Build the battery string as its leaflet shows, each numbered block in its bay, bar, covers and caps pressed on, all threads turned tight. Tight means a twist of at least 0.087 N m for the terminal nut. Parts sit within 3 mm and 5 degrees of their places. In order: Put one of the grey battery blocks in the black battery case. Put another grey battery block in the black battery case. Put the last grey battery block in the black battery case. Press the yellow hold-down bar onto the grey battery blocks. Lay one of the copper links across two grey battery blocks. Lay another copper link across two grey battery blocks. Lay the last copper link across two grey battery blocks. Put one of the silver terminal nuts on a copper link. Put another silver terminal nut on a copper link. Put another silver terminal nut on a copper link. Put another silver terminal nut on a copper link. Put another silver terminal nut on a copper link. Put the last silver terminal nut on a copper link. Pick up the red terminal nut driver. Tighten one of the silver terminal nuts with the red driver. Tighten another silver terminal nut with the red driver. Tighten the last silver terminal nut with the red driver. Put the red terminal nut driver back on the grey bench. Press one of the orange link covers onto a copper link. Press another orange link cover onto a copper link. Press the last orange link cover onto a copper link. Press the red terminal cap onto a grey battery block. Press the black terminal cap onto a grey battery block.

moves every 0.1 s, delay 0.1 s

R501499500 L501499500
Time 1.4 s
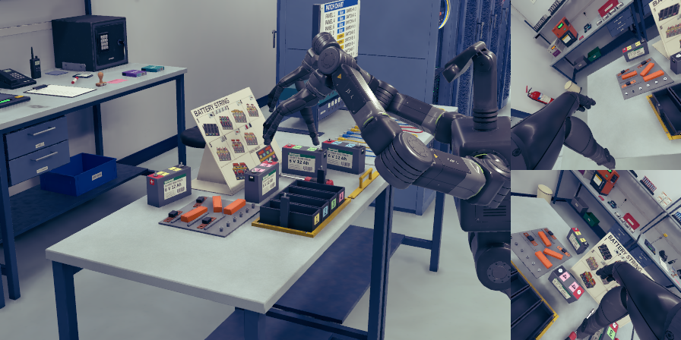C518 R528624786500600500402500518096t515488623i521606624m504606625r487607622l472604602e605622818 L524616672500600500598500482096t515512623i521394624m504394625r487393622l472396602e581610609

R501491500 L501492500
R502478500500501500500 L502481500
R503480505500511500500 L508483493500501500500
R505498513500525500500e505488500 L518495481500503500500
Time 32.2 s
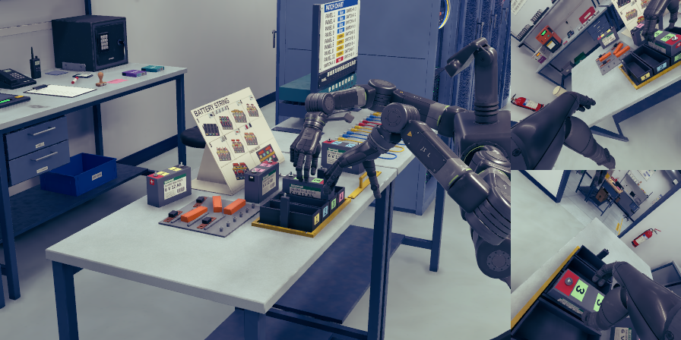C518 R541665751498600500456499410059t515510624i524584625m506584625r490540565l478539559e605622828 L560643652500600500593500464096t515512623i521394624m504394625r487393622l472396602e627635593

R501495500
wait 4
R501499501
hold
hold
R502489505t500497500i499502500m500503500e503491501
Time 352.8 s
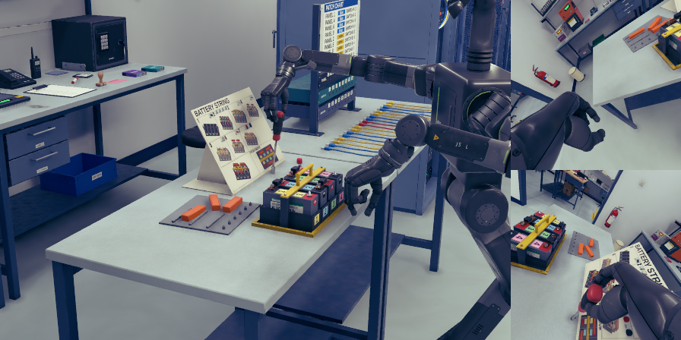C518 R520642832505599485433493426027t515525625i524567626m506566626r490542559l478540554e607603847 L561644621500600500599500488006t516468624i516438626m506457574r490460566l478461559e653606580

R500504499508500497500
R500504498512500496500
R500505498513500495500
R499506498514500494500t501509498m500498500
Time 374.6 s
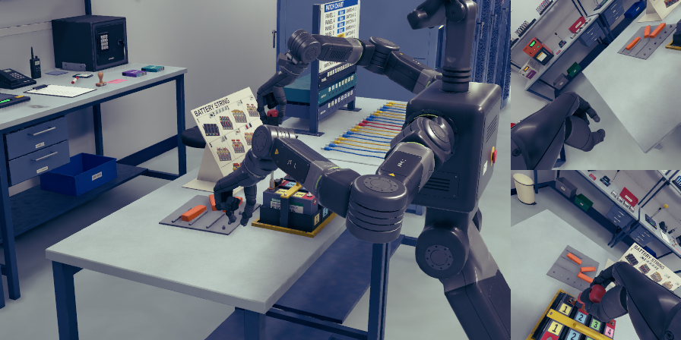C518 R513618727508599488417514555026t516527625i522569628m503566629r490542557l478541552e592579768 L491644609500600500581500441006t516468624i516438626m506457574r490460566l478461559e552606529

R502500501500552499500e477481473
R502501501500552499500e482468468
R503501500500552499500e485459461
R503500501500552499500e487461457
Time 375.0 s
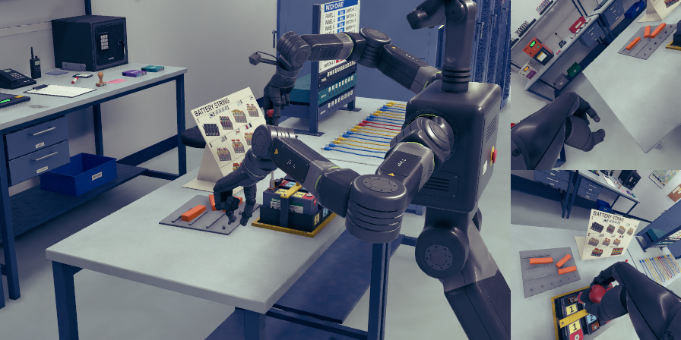C518 R513618727498599485477514596026t516527625i522569628m503566629r490542557l478541552e583570758 L491644609500600500581500441006t516468624i516438626m506457574r490460566l478461559e552606529

R503500500500552500500e484479462
R502500500500552500500e482492467
R501500500500552500500e482499471
R501501500500548500500e485499473
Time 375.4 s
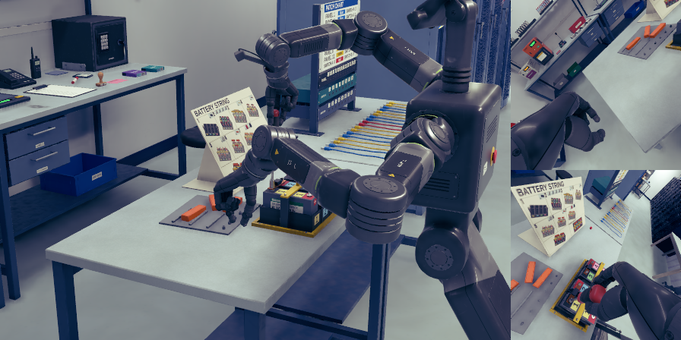C518 R514618727488599491549514586026t516527625i522569628m503566629r490542557l478541552e577560742 L491644609500600500581500441006t516468624i516438626m506457574r490460566l478461559e552606529

R501500500500531500500
hold
hold
R502500501499500500500
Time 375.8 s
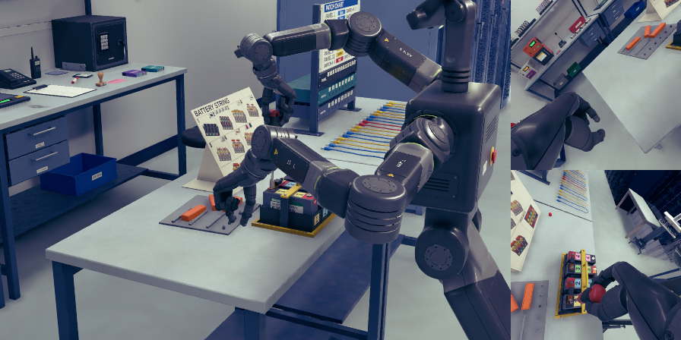C518 R514618727486599497583514555026t516527625i522569628m503566629r490542557l478541552e573559735 L491644609500600500581500441006t516468624i516438626m506457574r490460566l478461559e552606529

hold
Rt501516496i499492498m500493497
Rt500505499i500497499m500498499
Rt500499500i500501500m500501500
R501501501500499500500t500498500i500501500m500501500
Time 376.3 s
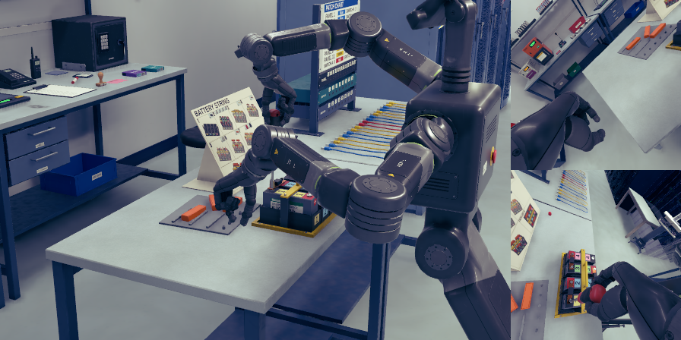C518 R514618727486599497583514554027t516527625i522570628m503567629r490542557l478541552e573560736 L491644609500600500581500441006t516468624i516438626m506457574r490460566l478461559e552606529

Rt500498500i499502500m500502500
R501500501500498500500t500498500i499502500m500502500
R501499501500498500500t500496499i499505499m500506499r500499501l500500501
R501498501500496500500t500492499i501507498m501507498r500500502l500500503
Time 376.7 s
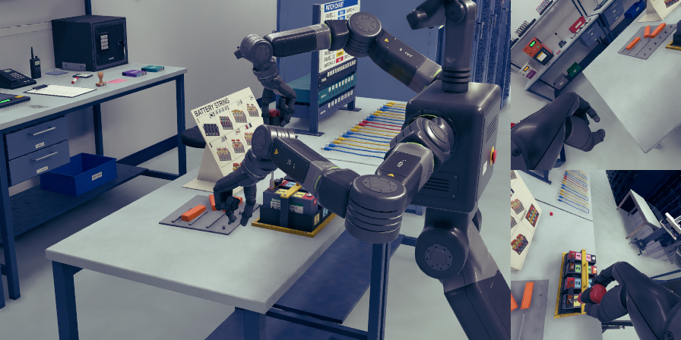C518 R514618727486599496582514556032t516524625i521572628m503570629r490542557l478541552e573560736 L491644609500600500581500441006t516468624i516438626m506457574r490460566l478461559e552606529

R501498501500494500500t499495499i502503498m502505497r500498506
R501499501500489501500t499499500i502500499m503501498l500500503e504494501
R502499501499482501500i502497499m502499499r500500504l501498503
R502499502499467501500r500500502l501498503
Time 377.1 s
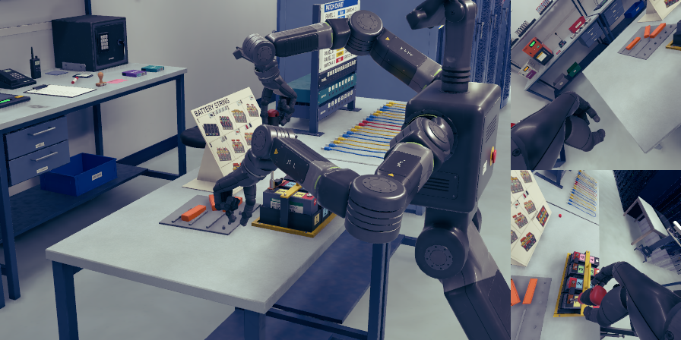C518 R514618727486599494574514566042t515519625i523576626m506575626r490540563l478541556e574559736 L491644609500600500581500441006t516468624i516438626m506457574r490460566l478461559e552606529

R500499502498453500500r500500502l501499503e518490517
R500498502498446500500m500499500r500500502
R500498501498445500500
R499499500498444500500r500500501e523500528
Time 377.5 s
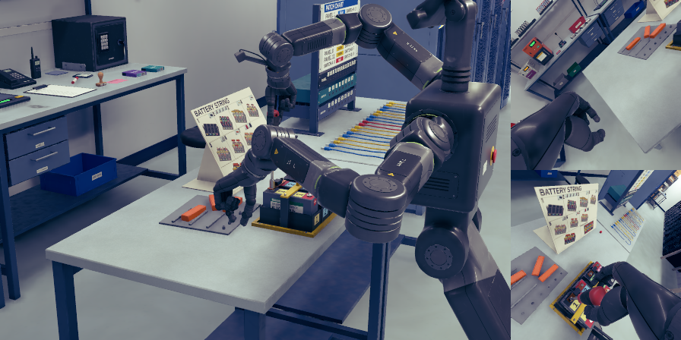C518 R514618727494599484516517597039t515520625i524574625m506574626r490541565l479539559e581555743 L491644609500600500581500441006t516468624i516438626m506457574r490460566l478461559e552606529

R498499500498445500500
R499499500499444500500
R499499500499443499500e520515529
R499499499499444499500
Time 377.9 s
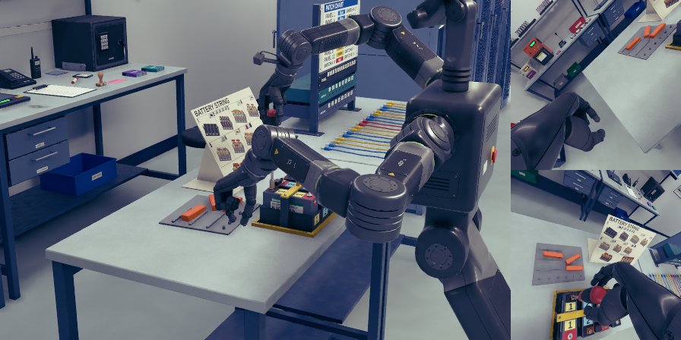C518 R513618726509598483440519578039t515520625i524574625m506573626r490540566l479539559e591557756 L491644609500600500581500441006t516468624i516438626m506457574r490460566l478461559e552606529

R500499499499445499500
R500499499500444498500e506523518
R500499499500443498500
R501499498500444499500
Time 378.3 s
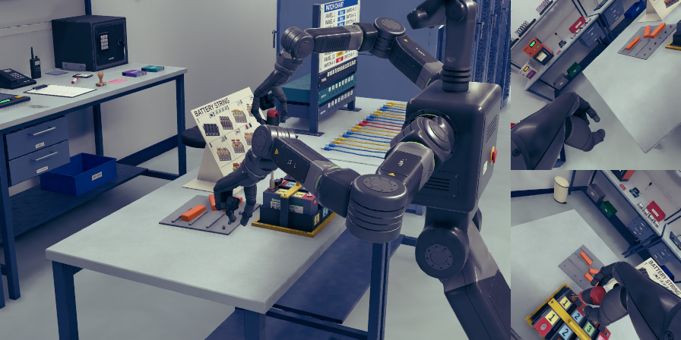C518 R513617726521598495403522511039t515520625i524574625m506573626r490540566l479539559e596566765 L491644609500600500581500441006t516468624i516438626m506457574r490460566l478461559e552606529

R502499499501444499500e490521503
R503499499501444499500
R504499499501443499500
R504500499502443500500e479513489
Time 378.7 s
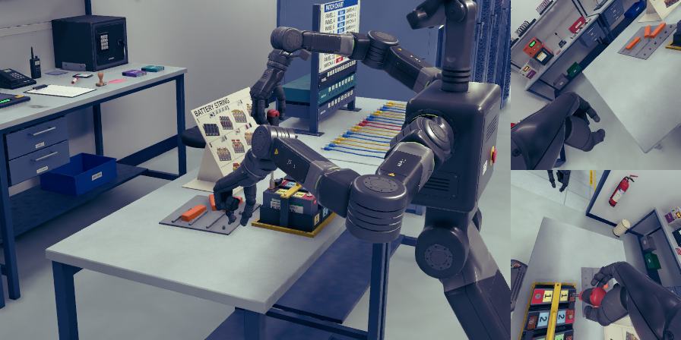C518 R513617726520597514426524437039t515520625i524574625m506573626r490540566l479539559e592575767 L491644609500600500581500441006t516468624i516438626m506457574r490460566l478461559e552606529

R504500500502444500500e478508485
R504499500502443500500e477507482
R505499501502444500500e478506481
R505499502502444501500e480503481
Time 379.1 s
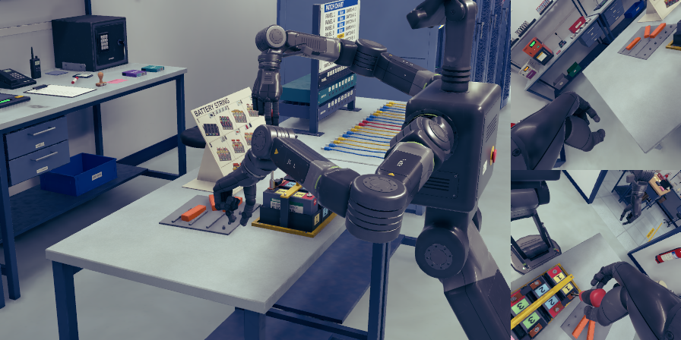C518 R514617726503597526495526404039t515520625i524574625m506573626r490540566l479539559e583580761 L491644609500600500581500441006t516468624i516438626m506457574r490460566l478461559e552606529

R505500502502443502500e482501482
R505500502502444502500e488494484
R504499503502444502500e494480484
R503498504501444502500e499470484
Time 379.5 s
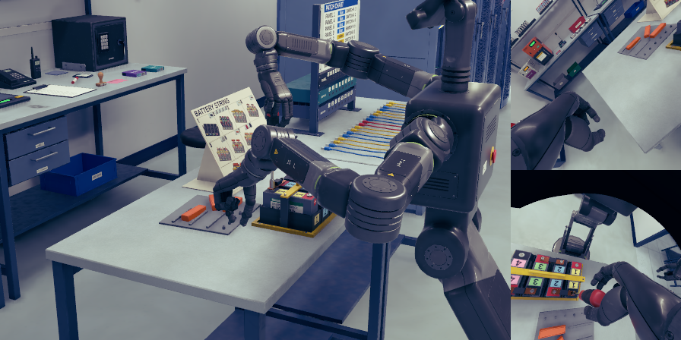C518 R515617726480596521566529431039t515520625i524574625m506573626r490540566l479539559e576580754 L491644609500600500581500441006t516468624i516438626m506457574r490460566l478461559e552606529

R503498504501447502500e501475488
R503499503501467501500e500489494
R502499502500487500500
hold
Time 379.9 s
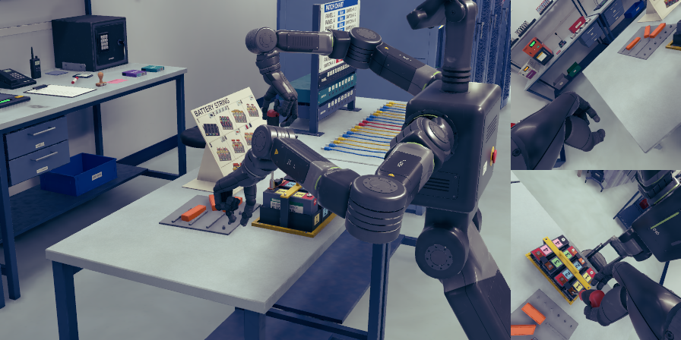C518 R515617727469595506593531481039t515520625i524574625m506573626r490540566l479539559e576571750 L491644609500600500581500441006t516468624i516438626m506457574r490460566l478461559e552606529

hold
R501500500
hold
R501500499
hold
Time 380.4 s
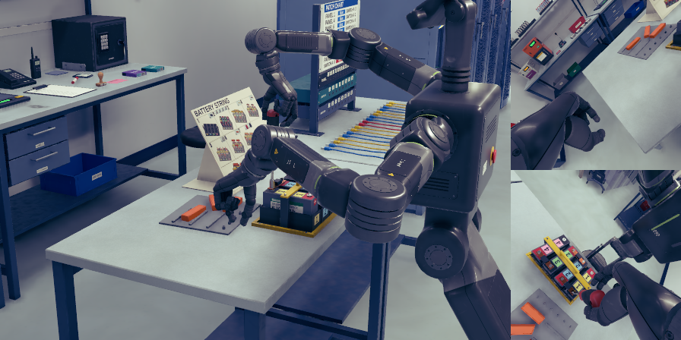C518 R515617727470595506593531481039t515520625i524574625m506573626r490540566l479539559e576571750 L491644609500600500581500441006t516468624i516438626m506457574r490460566l478461559e552606529

hold
hold
R502499500500506500500t500507500i500495500m500494500
R502499499500514500500t500512500i500489500m500488500
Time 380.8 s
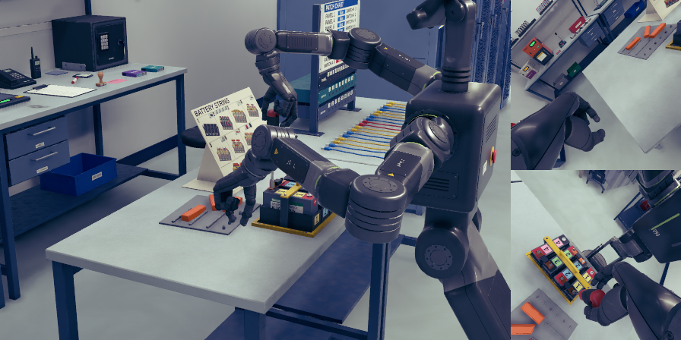C518 R515617727470595506593531480039t515520625i524574625m506573626r490540566l479539559e576571750 L491644609500600500581500441006t516468624i516438626m506457574r490460566l478461559e552606529

R501499498500531500500t500509499i500491500m500492499e502498502
R500499498500547500500i499499499m500498498r500500499
R499499498500555500500t502512497i499499499m500497498r500500497l500500498e510498509
R499499499500557500500t502516495i499496498m500495497
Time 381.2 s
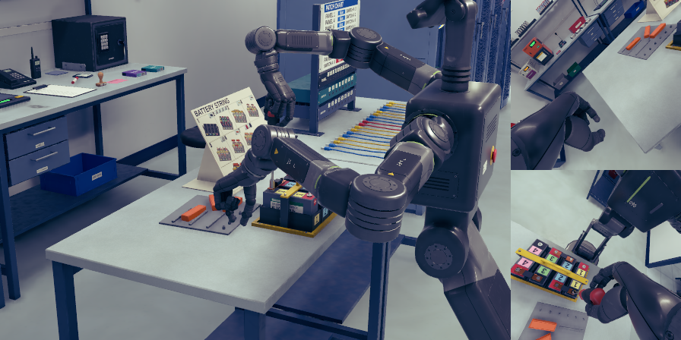C518 R514617726477595521571531437028t515525625i524568625m506568625r490540566l479539559e577571751 L491644609500600500581500441006t516468624i516438626m506457574r490460566l478461559e552606529

R499499499500557501500t502514496m500493498r500500497l501500497e515492512
R498499499500557501500t502514496i499493498m500491497r500500497
R498499500499557501500r500500497l501501498e518487511
R498499501500558500500i499493499r500500497l500500498
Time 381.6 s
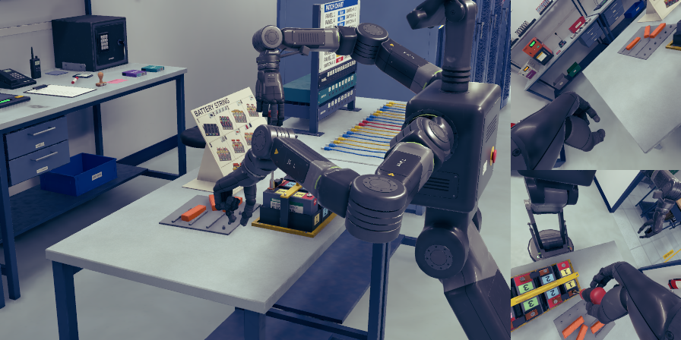C518 R514618725500595531502531405027t515527624i524568625m506569625r490540562l479539556e582569756 L491644609500600500581500441006t516468624i516438626m506457574r490460566l478461559e552606529

R498499502500557500500r500500497l500500498e519480505
R498499502500557501500
R498499503500557501500r500501497l500501498e517473495
R499499503500557500500
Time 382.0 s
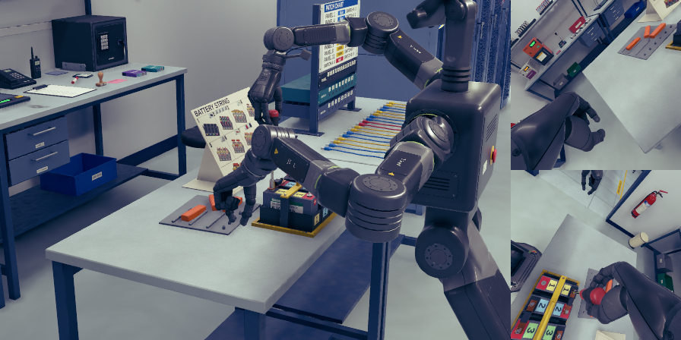C518 R513618725522595521431530434027t515527624i524568625m506568625r490540559l479540554e590561758 L491644609500600500581500441006t516468624i516438626m506457574r490460566l478461559e552606529

R500499504500558500500e511469482
R500499504500558500500r499501499l500501499e507468475
R501499505500558499500e503477478
R502499504500557499500e497493489
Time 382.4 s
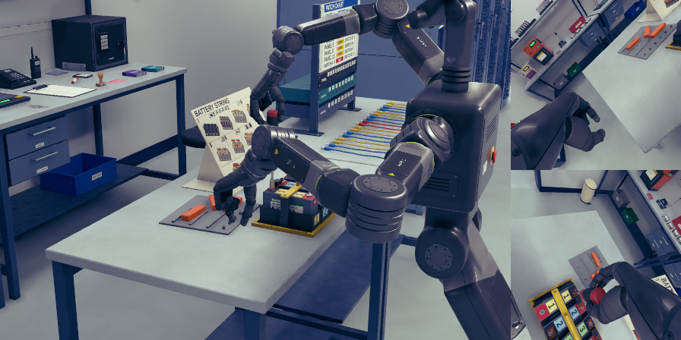C518 R513618726530595497405531507027t515526624i524568625m506568625r490542557l478541552e595549751 L491644609500600500581500441006t516468624i516438626m506457574r490460566l478461559e552606529

R502499504500557499500r500502499l500501499e492504498
R503499504500558499500e488508499
R503499504500558499500e486507495
R504499503500557499500e485503488
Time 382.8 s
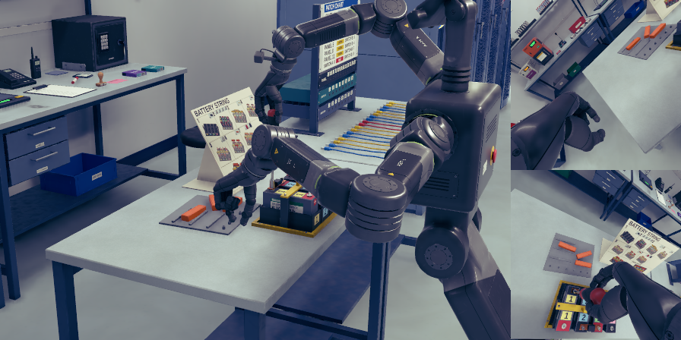C518 R513618727519595475441531574027t515526624i524568625m507568625r490543556l478542551e593548749 L491644609500600500581500441006t516468624i516438626m506457574r490460566l478461559e552606529

R505499501500557499500e484503486
R505499500499558500500e484507489
R505499500499557500500e483514495
R505499501499557499500e483515495
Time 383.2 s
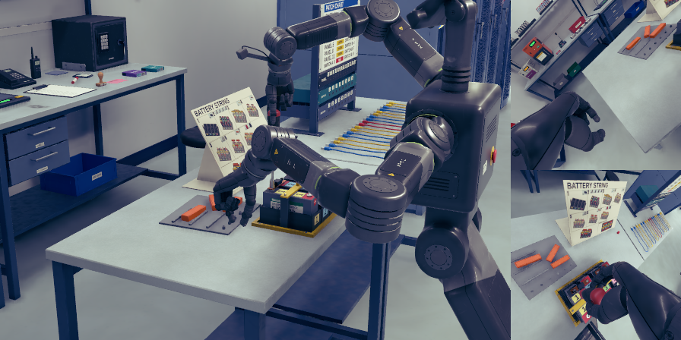C518 R513617727494595470515531594027t515526624i524568625m507568625r490543556l478542551e587550745 L491644609500600500581500441006t516468624i516438626m506457574r490460566l478461559e552606529

R505499500499557499500e485510492
R504499498499553500500e488505490
R503499499499535500500e493502493
hold
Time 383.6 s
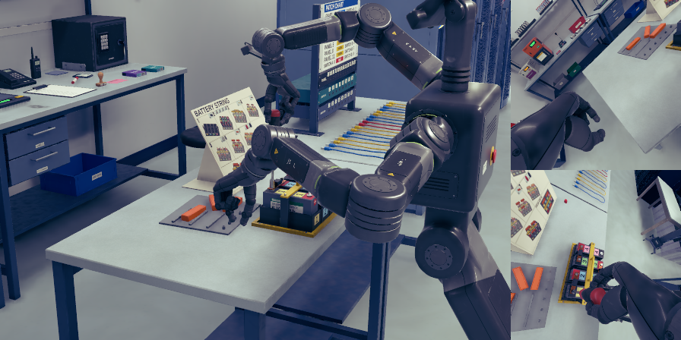C518 R514618727475595482577531556027t515526624i524568625m507568625r490543556l478542551e581554742 L491644609500600500581500441006t516468624i516438626m506457574r490460566l478461559e552606529

hold
hold
R501499501500500501500
Rt502511498i499495499m499494499
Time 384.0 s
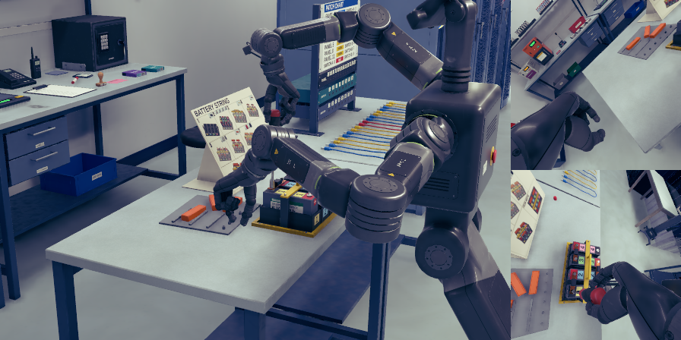C518 R514618727474595483579531553027t515526624i524568625m507568625r490543556l478542551e580555741 L491644609500600500581500441006t516468624i516438626m506457574r490460566l478461559e552606529

R501499500500498500500t501504500i500498500m500498500
R501499500500495500500t500499500i500501500m500501500
R501499501500490500500i500501500m500502500
R501499502499483501500t500499500i500502500m500503500
R499500503499468501500t500498500i500503500m500503500
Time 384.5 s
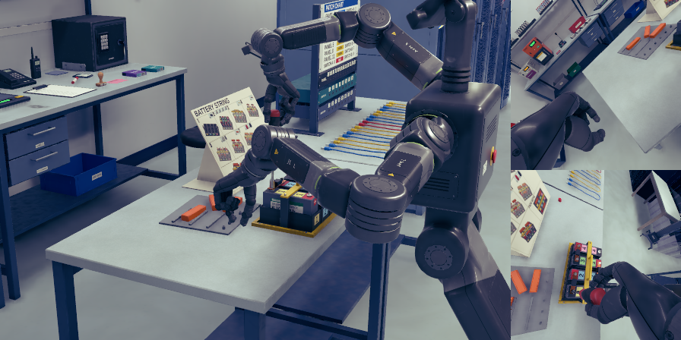C518 R514617727476595481575530558030t515524625i524569625m506569626r490543556l478542551e581554742 L491644609500600500581500441006t516468624i516438626m506457574r490460566l478461559e552606529

R499500502500453500500t500496500i500504500m500504500e509499511
R498499501500445500500i500503500m500502500
R498498501500444500500i500501500e512500515
R497499500500444501500r500499502l500500503
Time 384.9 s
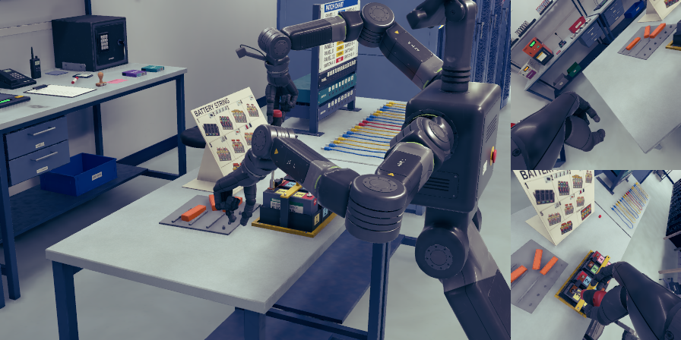C518 R514617727491595470528531591037t515521625i524573625m506573626r490543556l478542551e584555746 L491644609500600500581500441006t516468624i516438626m506457574r490460566l478461559e552606529

R497499499500444501500r500498506l500499504
R498500499500444501500r500498504l501497506e511509519
R499499499500444501500r500498506l501498503
R499498498500444501500r500499505
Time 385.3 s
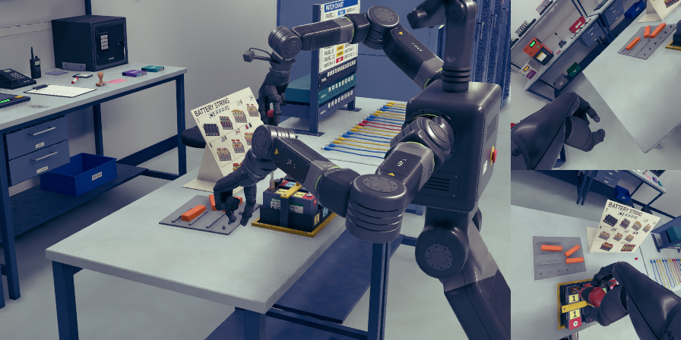C518 R513618727516595473452532582038t515520625i524573625m506573626r490541560l478541555e589557754 L491644609500600500581500441006t516468624i516438626m506457574r490460566l478461559e552606529

R500499497501443500500l500500502e505517516
R500499497501444500500
R501499497500444501500r500500501
R502499498499443501500r500500501l500500501e498520510
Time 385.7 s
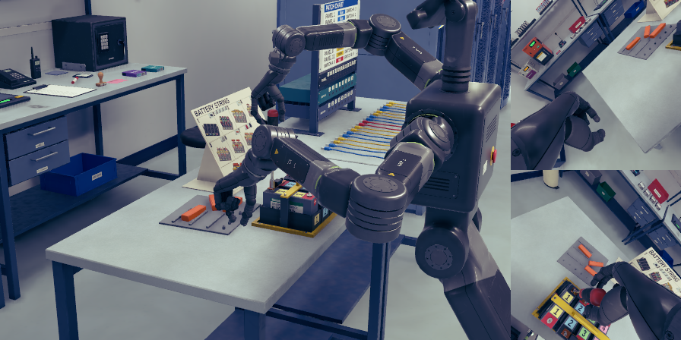C518 R513617726531595493408531522038t515520625i524573625m506573626r490540565l478540558e591564761 L491644609500600500581500441006t516468624i516438626m506457574r490460566l478461559e552606529

R503499498500443500500
R504499498500443500500
R504500498500444500500e488518498
R504500499500443500500l501499501e486515494
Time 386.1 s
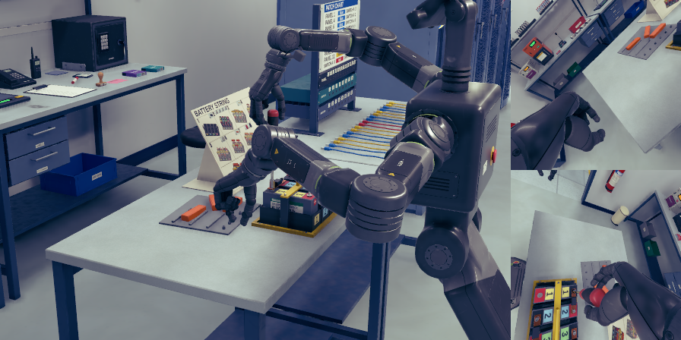C518 R513617726526595517421531447038t515520625i524573625m506573626r490540566l478540559e589573764 L491644609500600500581500441006t516468624i516438626m506457574r490460566l478461559e552606529

R505499499500444501500e484511491
R506500500500443500500e482510488
R505500501500444500500e482508486
R505499502500443500500e483506485
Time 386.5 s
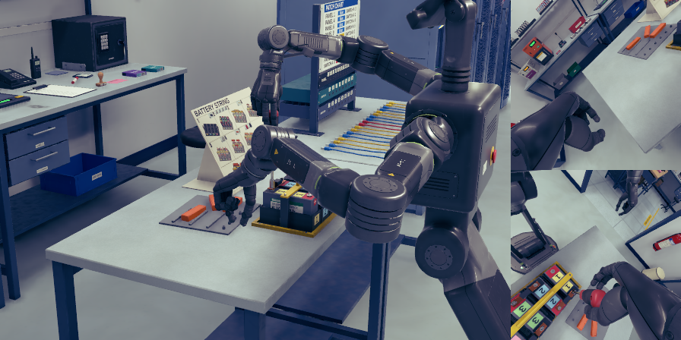C518 R514617726505595530484531406038t515520625i524573625m506573626r490540566l479539560e583578761 L491644609500600500581500441006t516468624i516438626m506457574r490460566l478461559e552606529

R505499503500443500500e485504485
R504499503501444500500e488500485
R503500503501443500500e492487484
R503499504500444500500e498473484
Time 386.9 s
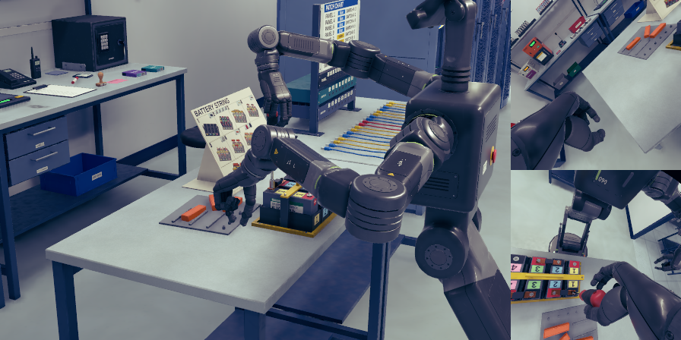C518 R514617726481595524558531425038t515520625i524573625m506573626r490540566l479539560e576580755 L491644609500600500581500441006t516468624i516438626m506457574r490460566l478461559e552606529

R503498504500448500500e501472486
R503499503500466500500e501484492
hold
R501500501500498500500
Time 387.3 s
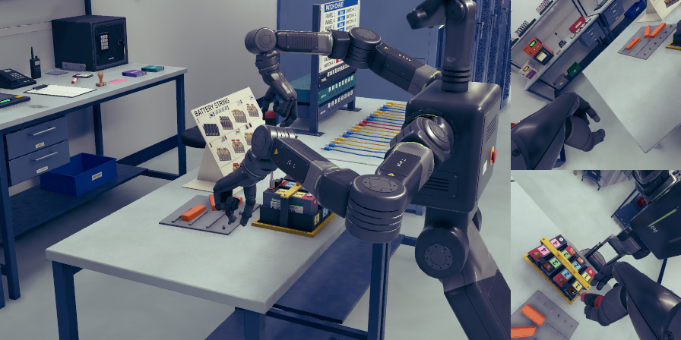C518 R515617726470595506593531479038t515520625i524573625m506573626r490540566l479539560e576571750 L491644609500600500581500441006t516468624i516438626m506457574r490460566l478461559e552606529

hold
R501499501
hold
hold
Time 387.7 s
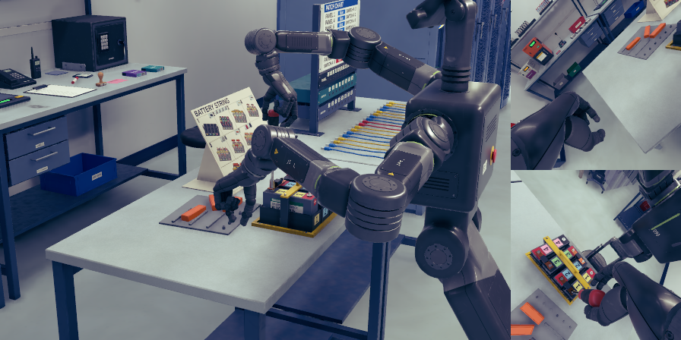C518 R515618726470595506593531481038t515520625i524573625m506573626r490540566l479539560e576571750 L491644609500600500581500441006t516468624i516438626m506457574r490460566l478461559e552606529

R501499500500506500500t500504500i500497500m500496500
R501499500500514500500t500509500i500491500m500491500
R501499499500531501500t500503500i500499500m500499500
R501499498500547501500t500507498i499497499m500497498r500500499l500500499e506497506
